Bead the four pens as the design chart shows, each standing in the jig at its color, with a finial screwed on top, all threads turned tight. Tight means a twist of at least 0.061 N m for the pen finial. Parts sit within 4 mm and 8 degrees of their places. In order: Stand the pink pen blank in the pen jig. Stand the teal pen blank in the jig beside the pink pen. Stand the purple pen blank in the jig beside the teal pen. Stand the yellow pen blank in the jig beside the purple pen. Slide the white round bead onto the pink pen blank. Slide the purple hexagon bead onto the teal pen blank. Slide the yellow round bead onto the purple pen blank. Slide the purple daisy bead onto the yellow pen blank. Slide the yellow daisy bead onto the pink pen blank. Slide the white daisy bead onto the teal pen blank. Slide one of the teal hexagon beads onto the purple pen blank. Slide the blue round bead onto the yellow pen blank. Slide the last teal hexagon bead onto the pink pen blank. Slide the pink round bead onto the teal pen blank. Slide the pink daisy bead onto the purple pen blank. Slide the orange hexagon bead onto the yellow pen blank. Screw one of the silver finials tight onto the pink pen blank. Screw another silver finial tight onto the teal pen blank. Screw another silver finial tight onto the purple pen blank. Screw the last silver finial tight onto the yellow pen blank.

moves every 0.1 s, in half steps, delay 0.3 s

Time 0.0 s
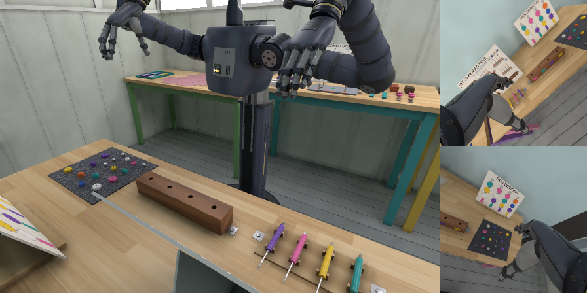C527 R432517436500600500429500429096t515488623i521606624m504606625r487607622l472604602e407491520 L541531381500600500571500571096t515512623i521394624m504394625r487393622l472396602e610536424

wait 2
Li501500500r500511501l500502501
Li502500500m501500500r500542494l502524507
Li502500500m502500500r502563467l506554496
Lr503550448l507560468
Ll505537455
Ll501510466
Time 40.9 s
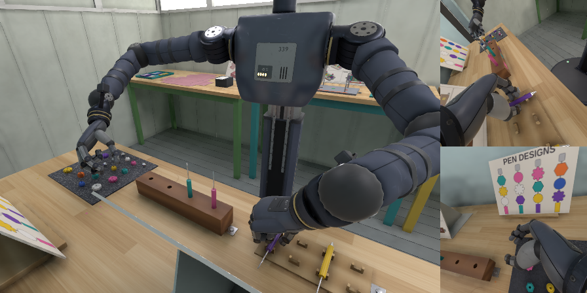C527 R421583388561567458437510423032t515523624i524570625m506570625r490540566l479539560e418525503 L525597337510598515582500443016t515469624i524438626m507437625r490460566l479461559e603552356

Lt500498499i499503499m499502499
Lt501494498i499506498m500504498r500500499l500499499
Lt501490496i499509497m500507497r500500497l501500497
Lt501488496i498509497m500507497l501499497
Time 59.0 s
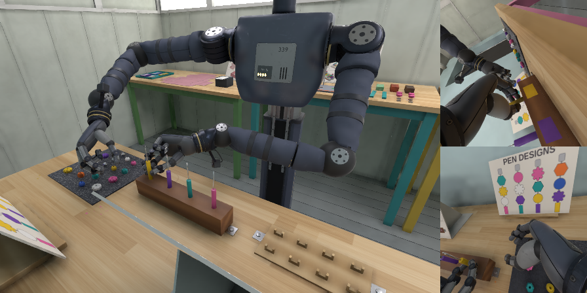C527 R421583389561567458437510423032t515523624i524570625m506570625r490540566l479539560e418524503 L451586385445522420583504444006t515465624i524445626m506444625r490458556l478458551e573580384

hold
Rt500501500i500499500m500499500 Lt501489496i499506498m500504498r500499500
R501500504502500503500 Lt500495498i499503499m500502499
R500500513505500506500 Lt500501500i500499500m500499500r500501500
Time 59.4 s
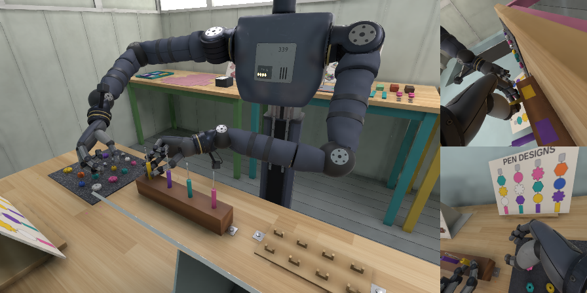C527 R421583389561567458437510423032t515523624i524570625m506570625r490540566l479539560e418524503 L451587385445522420583504444006t515466624i524445626m506444625r490458556l478458551e573580384

R499500526507498512500 L500500500t500502500i500498500m500498500r500501500
R499502536512496519500 Lt500503500i500497500m500497500
R499502543515496524500 L507498510t500504500i500496500m500496500
R500504550517496527500 L516498521t500508500i500489500m500490500r500501502l500500502
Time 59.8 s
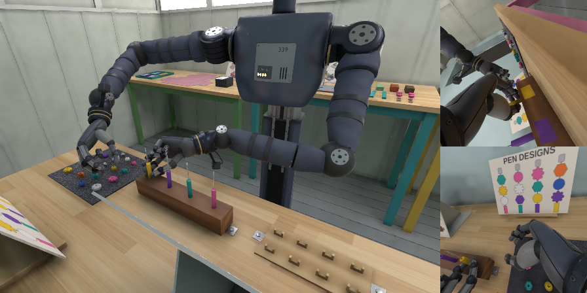C527 R421583389560569459437509423031t515524624i524570625m506569625r490540566l479539560e418523504 L451587385445522420583504444007t515466624i524444626m506444625r490457556l478458551e573580384

R499504553519494528500 L526496535499500498500t500505500r500501506l500501503
R499504553517494530500 L539490549t500503500r500501505l501502506
R499506553517494530500 L555474547500500497500l500501504
R502506553519494528500 L569458533r500500502
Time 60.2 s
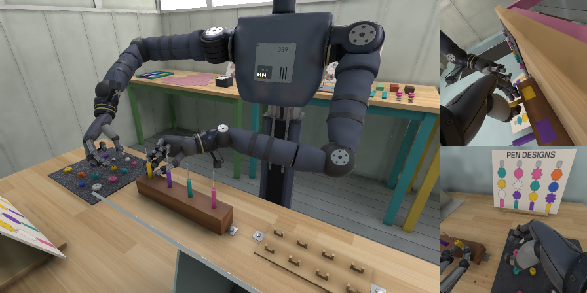C527 R420584400547582469437507422030t515524624i524570625m506569625r490540566l479539560e420520511 L453587387445522420583504444019t515472624i524438626m506438625r490459557l478459551e574581385

R503508550517494527500 L573446511500500497500r500500502l500500502
R501510549517494527500 L571438492r500500502
R500514547517496527500 L566436481499498496500r500500502e531474457
R499518543516496525500 L560440480r500500502l500500501
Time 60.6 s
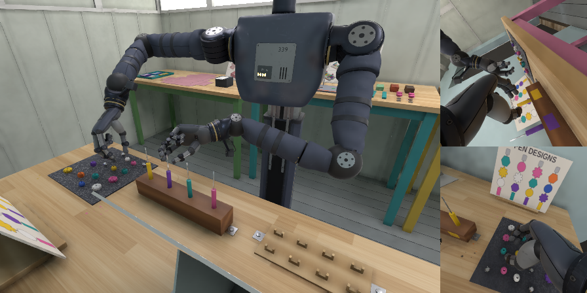C527 R419586412528594482440503420030t515524624i524570625m506569625r490540566l479539560e423517518 L464581396445523420583503444028t515475624i524431626m506432625r490460562l478460556e580584385

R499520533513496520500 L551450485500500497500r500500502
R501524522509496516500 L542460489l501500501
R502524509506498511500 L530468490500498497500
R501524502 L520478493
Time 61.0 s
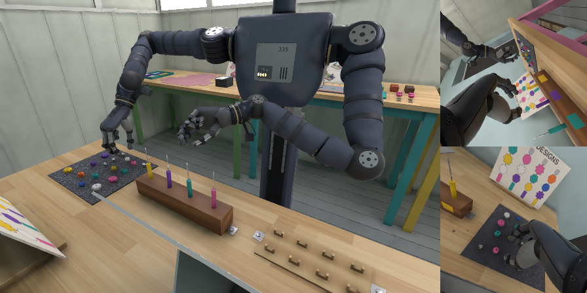C527 R418589423508600495442501418030t515524624i524570625m506569625r490540566l479539560e425515522 L479568394445525420583501444028t515475624i524431626m506432625r490460565l478460558e588579377

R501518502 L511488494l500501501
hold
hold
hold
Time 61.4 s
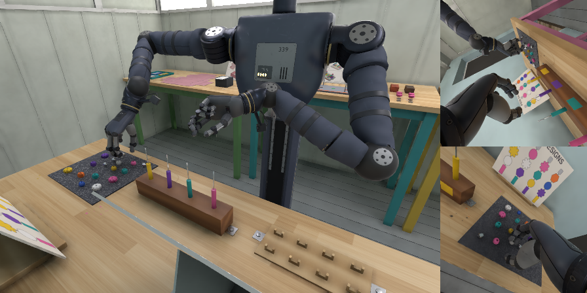C527 R418594426500600500443500418030t515524624i524570625m506569625r490540566l479539560e425515521 L486561392446526420583500444028t515475624i524431626m506432625r490460566l479460559e591576373

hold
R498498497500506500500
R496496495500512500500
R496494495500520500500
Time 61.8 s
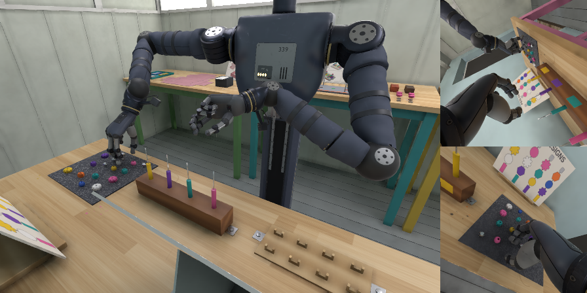C527 R418595426500600500443500418030t515524624i524570625m506569625r490540566l479539560e425515521 L487561392446526420583500444028t515475624i524431626m506432625r490460566l479461560e591576373

R495494496500528500500
R494494495501532502500
R493496490503534500500
R491498492502536499500
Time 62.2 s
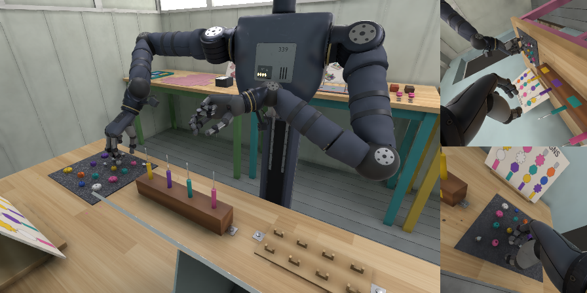C527 R417594425500600499434500425030t515524624i524570625m506569625r490540566l479539560e424516520 L487561392446526420583500444028t515475624i524431626m506432625r490460566l479461560e591576373

R491498492500534500500
R494498492500526500500
R495502494500520500500
R490508493501512502500
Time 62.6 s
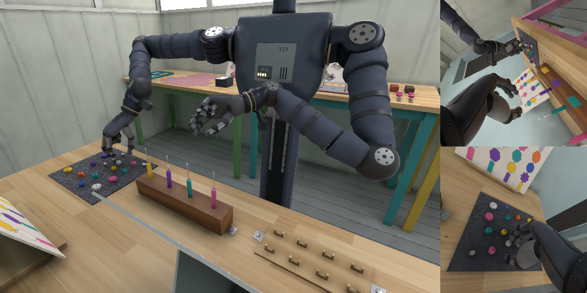C527 R416593424500600500418500442030t515524624i524570625m506569625r490540566l479539560e421519514 L487561392446526420583500444028t515475624i524431626m506432625r490460566l479461560e591576373

R486510488
R491508492
hold
hold
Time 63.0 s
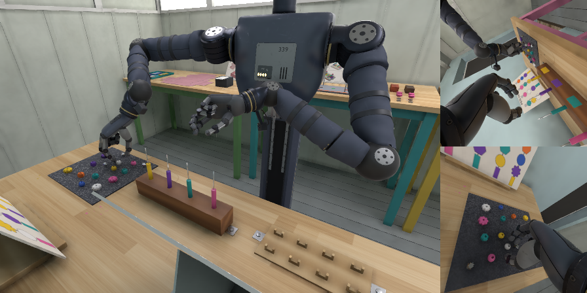C527 R413594422500600500410500456030t515524624i524570625m506569625r490540566l479539560e419521509 L487561392446526420583500444028t515475624i524431626m506432625r490460566l479461560e591576373

hold
hold
R499512498t500504500i500495500m500496500
R497524500499502498500t500505500m500495500
